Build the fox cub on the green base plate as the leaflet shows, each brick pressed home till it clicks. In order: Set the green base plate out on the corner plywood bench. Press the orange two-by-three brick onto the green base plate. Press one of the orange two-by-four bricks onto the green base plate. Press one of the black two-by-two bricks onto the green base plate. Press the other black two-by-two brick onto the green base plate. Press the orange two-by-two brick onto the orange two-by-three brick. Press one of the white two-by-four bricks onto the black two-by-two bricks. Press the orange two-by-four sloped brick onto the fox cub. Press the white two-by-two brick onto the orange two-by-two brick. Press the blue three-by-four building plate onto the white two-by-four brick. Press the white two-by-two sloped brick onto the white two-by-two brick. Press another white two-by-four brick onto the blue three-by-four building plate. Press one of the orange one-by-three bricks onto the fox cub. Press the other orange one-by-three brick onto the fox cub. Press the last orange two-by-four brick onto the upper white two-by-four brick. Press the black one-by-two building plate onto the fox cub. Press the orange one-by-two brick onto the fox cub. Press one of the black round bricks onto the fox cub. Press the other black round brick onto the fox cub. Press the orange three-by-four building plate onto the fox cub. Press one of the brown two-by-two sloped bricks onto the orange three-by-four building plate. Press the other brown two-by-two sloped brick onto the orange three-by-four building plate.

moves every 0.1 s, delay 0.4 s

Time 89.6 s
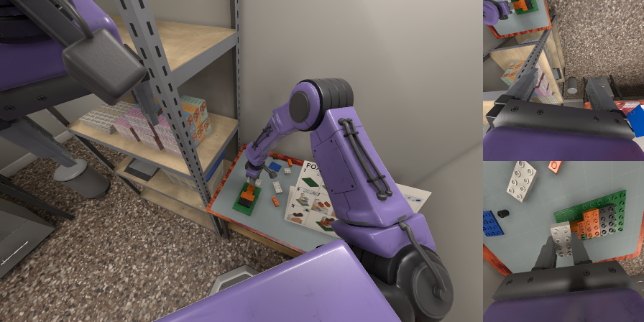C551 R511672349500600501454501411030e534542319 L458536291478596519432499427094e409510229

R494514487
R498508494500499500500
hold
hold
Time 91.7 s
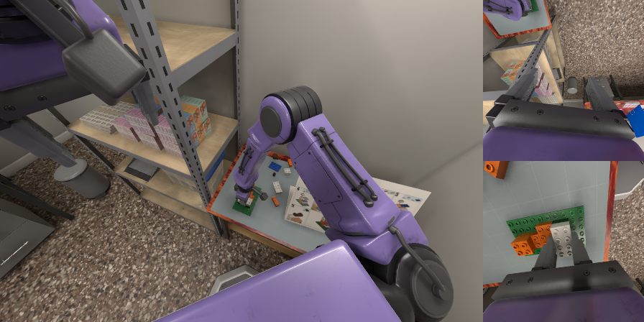C551 R504680336500600501460500408030e522546316 L458536291478595520432499427094e409510230

R500505500
R500500500500500500510
R500499500500500500507
hold
hold
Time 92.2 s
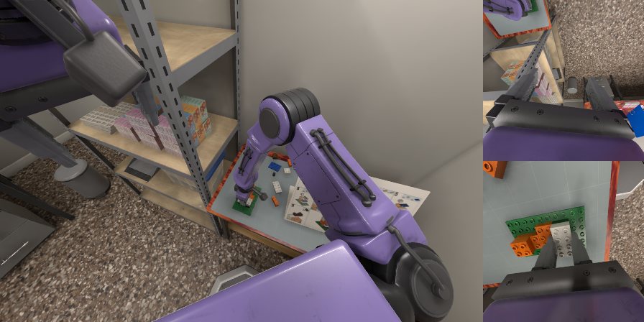C551 R504681336500600501460501408030e522546317 L458536291478595520432499427094e409510230

hold
hold
hold
hold
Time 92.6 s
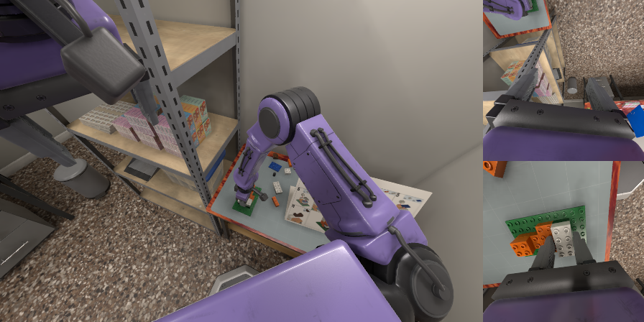C551 R504680335500600501460501408037e522545315 L458536291478596519432499427094e409510229

hold
R503485498500502500500
R509470494500505499500
R525461484499510497500
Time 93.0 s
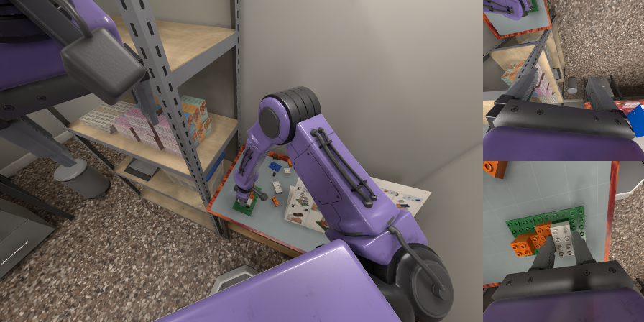C551 R504680335500600501460501408037e522545315 L458536291478596519432499427094e409510229

R542464472498516496535
R557472462496523495500
R565480456495528494500
R569486454494532494500
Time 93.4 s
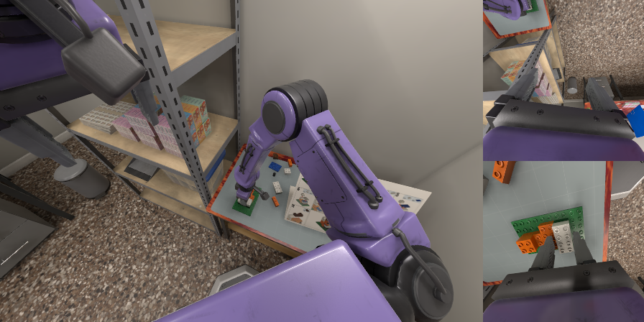C551 R509671332502600500454501411037e524538312 L458536291478596519432499427094e409510229

R570491453493534494500
R569494452491537494500
R568497452490538494500
R568499451490539495500
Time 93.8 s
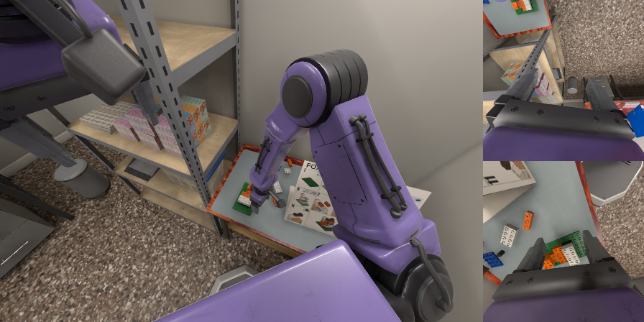C551 R527665321506600495432501427072e531528308 L458536291478596519432499427094e409510229

R568501452490539496500
R568504452490538498500
R567506452490537499500
R566510452490535499500
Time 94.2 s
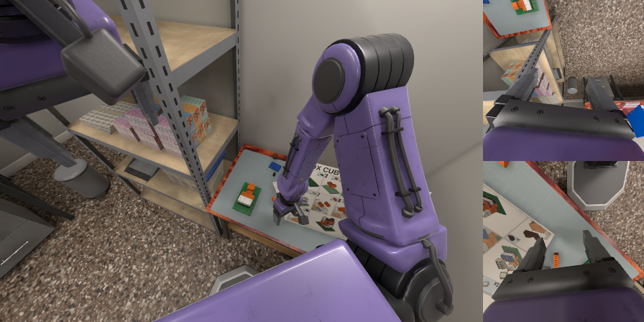C551 R550663305507598482408500462072e545525311 L458536291478596519432499427094e409510229

R564514453491532500500
R560520456492528500500
R554525460493523501500
R541531469494517500500
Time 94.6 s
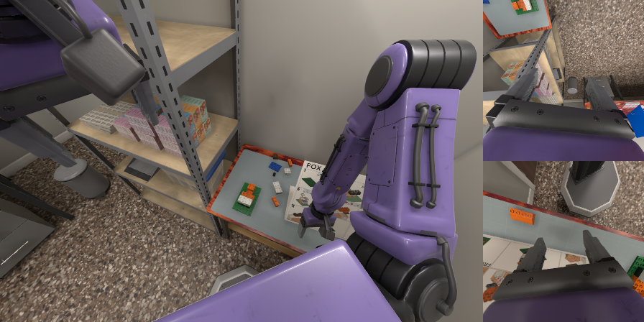C551 R575665288496595469400499509072e571528313 L458536291478596519432499427094e409510229

R527533479496511500500
R514525489498506499500
hold
R502504499
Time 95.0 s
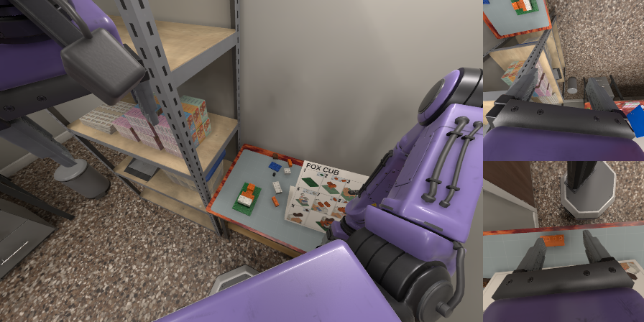C551 R591674276486592465406499535072e595538309 L458536291478596519432499427094e409510229

hold
hold
hold
R503496506
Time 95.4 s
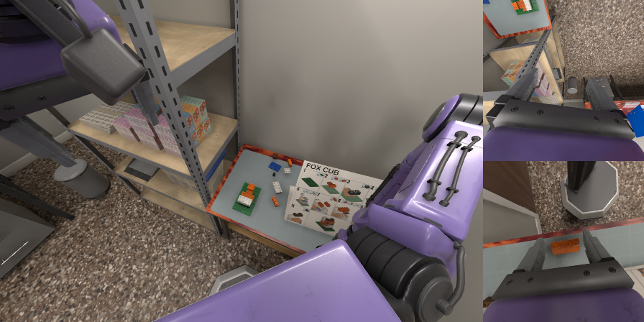C551 R593678274485592464408500538072e601545309 L458536291478596519432499427094e409510229

R505493511
R506496514
R505502511
R503505507
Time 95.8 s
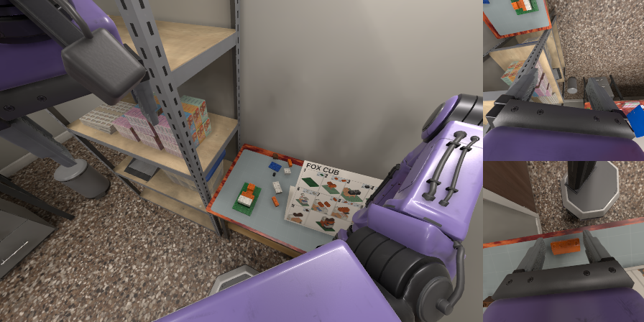C551 R594678275485592464407500538072e600545309 L458536291478596519432499427094e409510229

hold
hold
hold
R499500499
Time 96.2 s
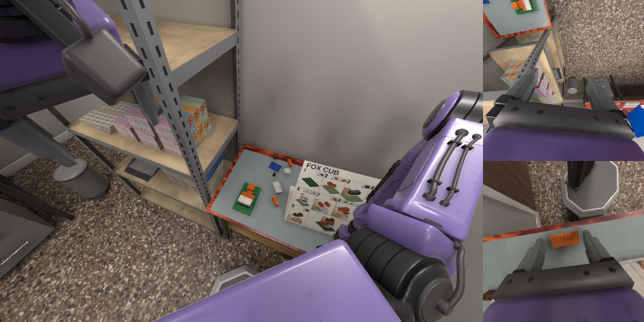C551 R595678279485592464407500538072e600544309 L458536291478596519432499427094e409510229

hold
R500503500
R500507500
R500513500
R500517500
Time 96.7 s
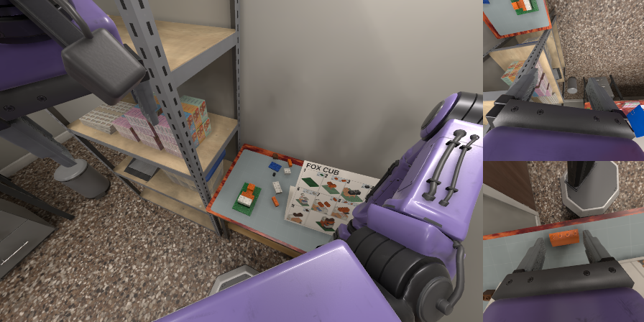C551 R595678279485592464407500538072e600545310 L458536291478596519432499427094e409510229

R500517500
R500513500
hold
R500503500
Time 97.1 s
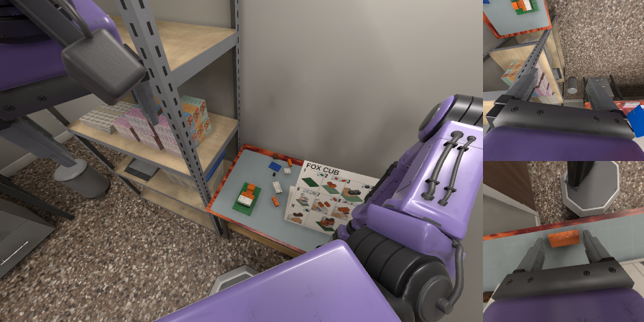C551 R595682279485592464407500538072e601548311 L458536291478596519432499427094e409510229

hold
hold
R500500500500500500460
R500500500500500500460
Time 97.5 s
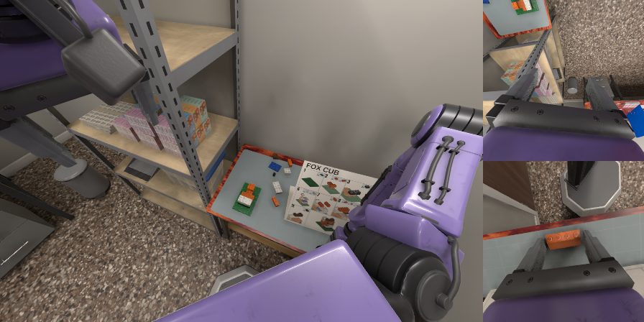C551 R595685279485592464407500538072e601552311 L458536291478596519432499427094e409510229

R500500500500500500460
R500500500500500500490
R500500500500500500490
R500500500500500500490
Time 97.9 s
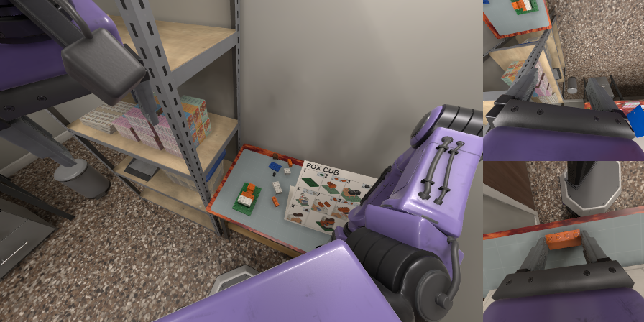C551 R595685279485592464407500538062e602552311 L458536291478596519432499427094e409510229

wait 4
R493485502
R484472506
R466463514
R448465521
R434471528
R428478532500501501500
R427484535500501501500
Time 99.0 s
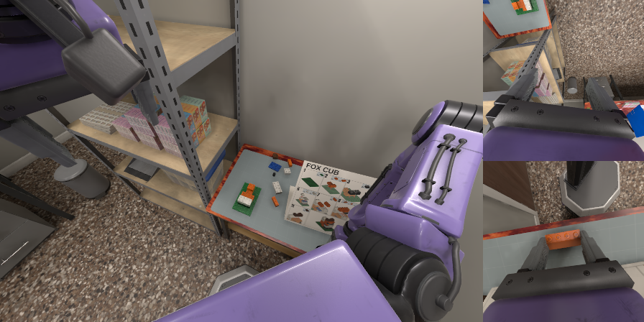C551 R592680280485592464407500538062e596545312 L458536291477596519432499427094e409510229

R427488538
R428491542500501501500
R429493546
R431495549
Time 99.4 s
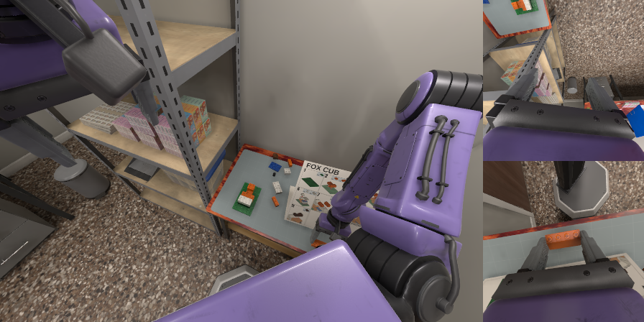C551 R569670291486592464408501538062e579536316 L458536291478596519432499427094e409510229

R433497553500501501500
R435499556
R437501559500501501500
R440503561
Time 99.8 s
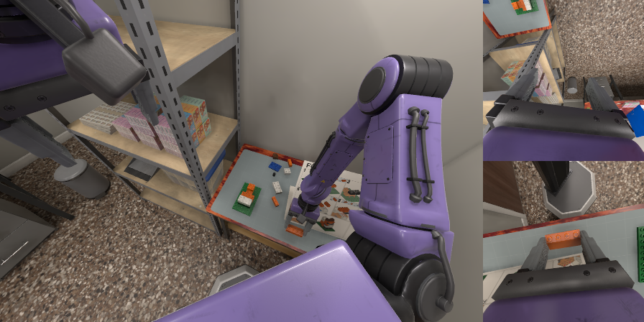C551 R545667305486592464408501539062e560533319 L458536291478596519432499427094e409510229

R444506561
R450509558501501501500
R458514551
R471520536
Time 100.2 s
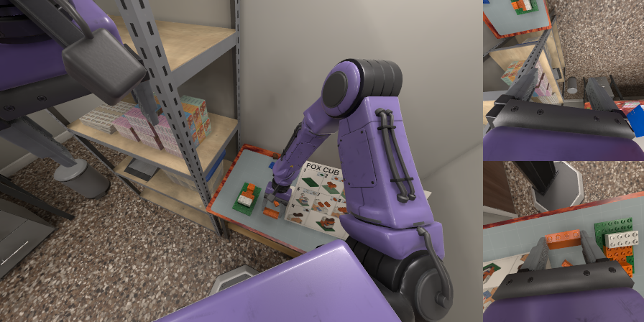C551 R524668324485592464408501540062e546537320 L458536291478596519432499427094e409510229

R484525521
R494520509
hold
hold
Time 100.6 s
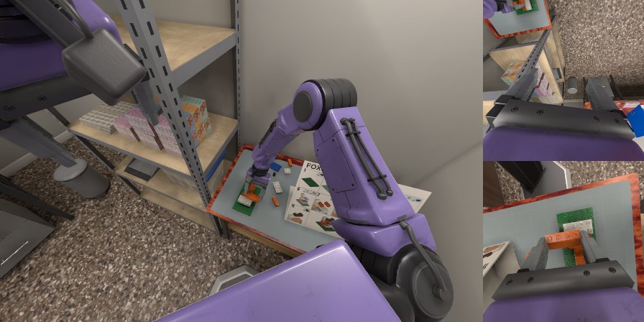C551 R511671339485592464408501540062e537548323 L458536291478596519432499427094e409510229

hold
hold
hold
hold
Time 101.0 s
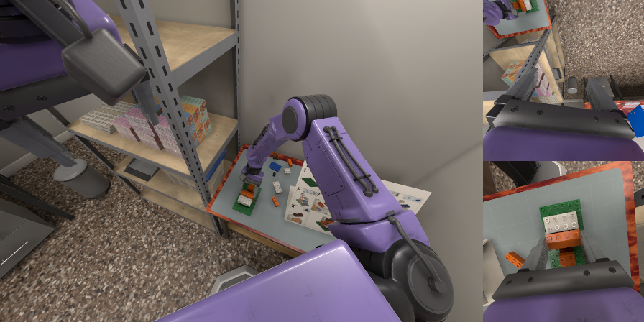C551 R508677343484592465408500540062e536553325 L458536291478596519432499427094e409510229

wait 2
R500501499
R499502498
R499503498
R499503498
R500505499
R500507500
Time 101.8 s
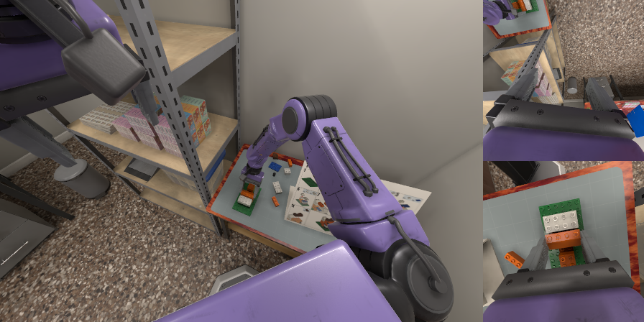C551 R508677343484592465409500540062e536554325 L458536291478596519432499427094e409510229

R500509500
R500512500
hold
R500512500
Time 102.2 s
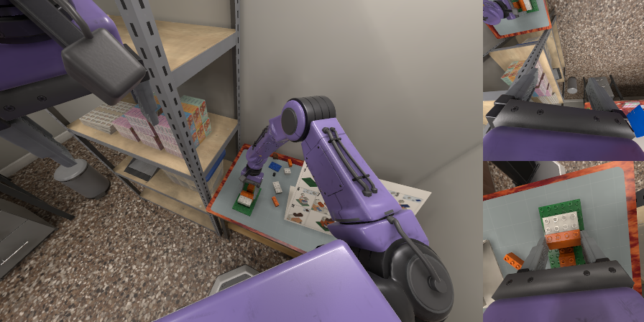C551 R508678342484592465408500540062e536555325 L458536291478596519432499427094e409510229

hold
hold
R500504500
R500500500500500500510
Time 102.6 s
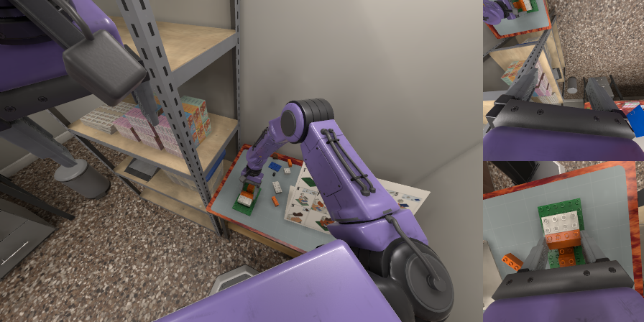C551 R507679343484592464408500540062e536556326 L458536291478595520432499427094e409510230

R500499500500500500507
hold
hold
hold
hold
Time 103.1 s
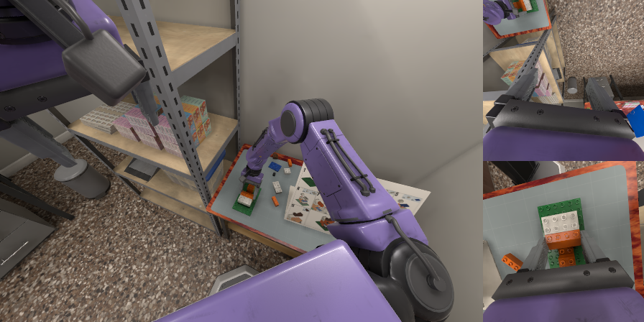C551 R508679342484592464408500540072e536556325 L458536291478596519432499427094e409510229

R500500500
hold
hold
hold
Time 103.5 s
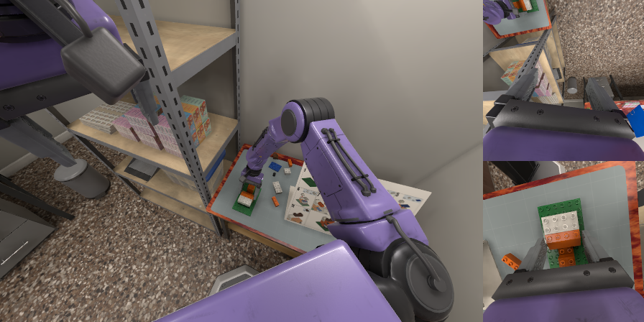C551 R508679342484592464409500540069e536555325 L458536291478596519432499427094e409510229

hold
R505489503501499500500
R512479509501498499500
R529477521504495498500
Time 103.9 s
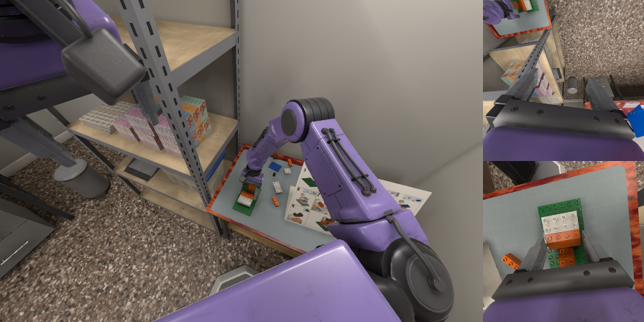C551 R508679342484592464409500540069e536555325 L458536291478596519432499427094e409510229

R545483531507492497471
R558491539510488496500
R563496544512486496500
R565500545514484496500
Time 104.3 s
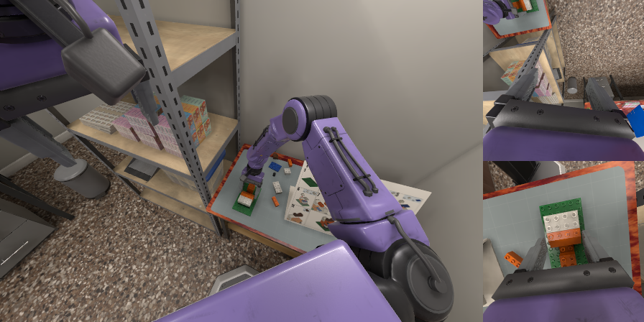C551 R511674345486593466408500538069e538551324 L458536291478596519432499427094e409510229

R565502546515484496500
R565503546515483497500
R564505546515484497500
R561508543513486498500
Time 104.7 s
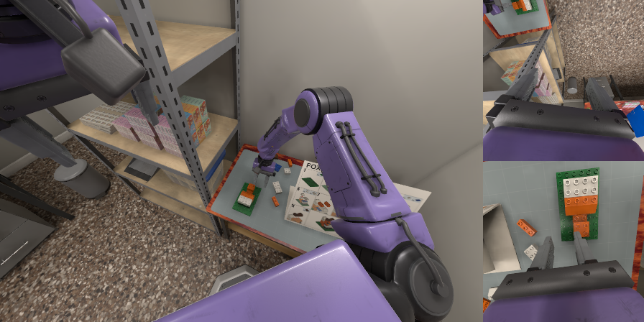C551 R531672359494597476403499524040e545549325 L458536291478596519432499427094e409510229

R555511538511488499500
R543517530508492499500
R530521520506494500500
R516517511
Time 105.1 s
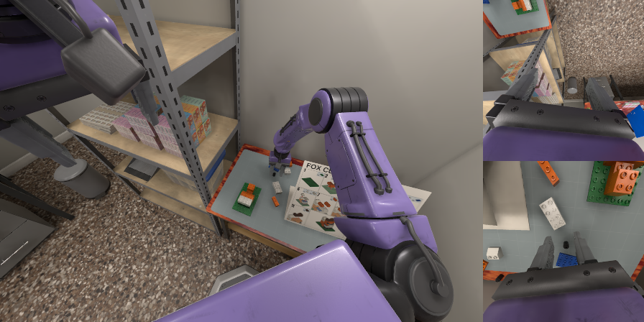C551 R552673374499600492400500506040e555552327 L458536291478596519432499427094e409510229

R506509505
hold
hold
hold
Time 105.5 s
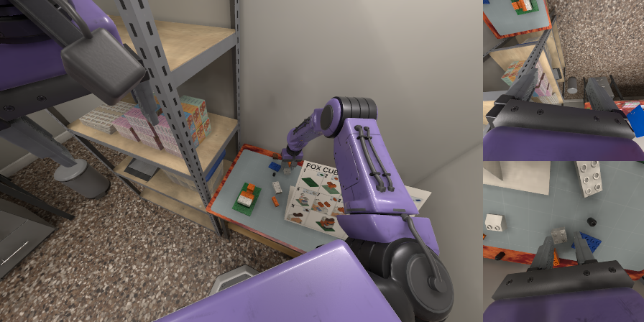C551 R564679382500600499400500497040e562559329 L458536291478596519432499427094e409510229

hold
R500506500
R500511500
R500517500
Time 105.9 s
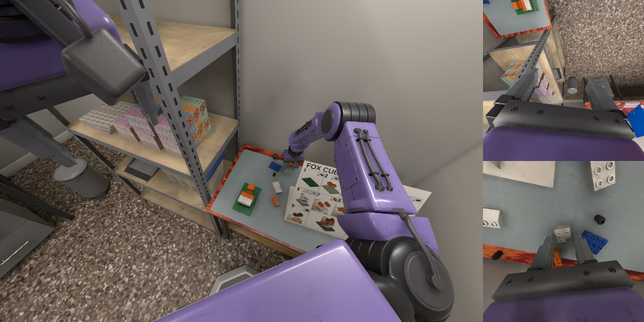C551 R564680383500600500400500497040e562560329 L458536291478596519432499427094e409510229

R500518500
R500515500
R500510500
hold
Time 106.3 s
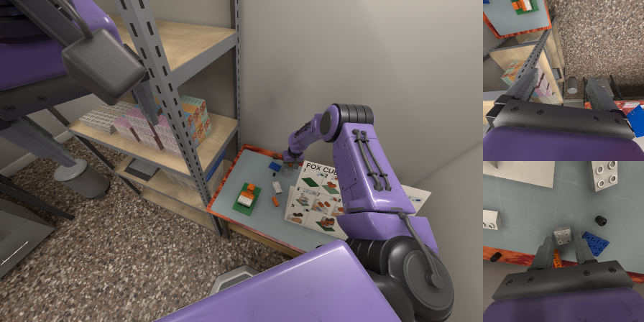C551 R564683383500600500400500497040e562562330 L458536291478596519432499427094e409510229

hold
hold
R500500500500500500460
hold
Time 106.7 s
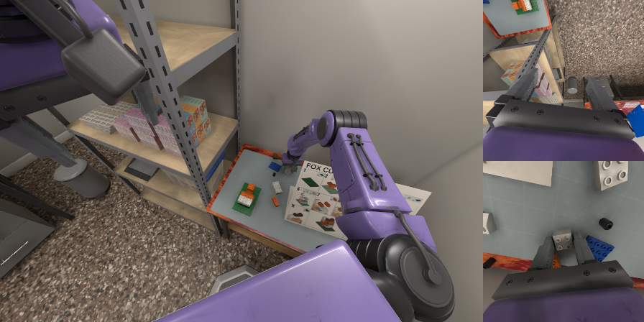C551 R564687383500600500400500497040e562566330 L458536291478596519432499427094e409510229

hold
hold
hold
hold
R497486498500501500500
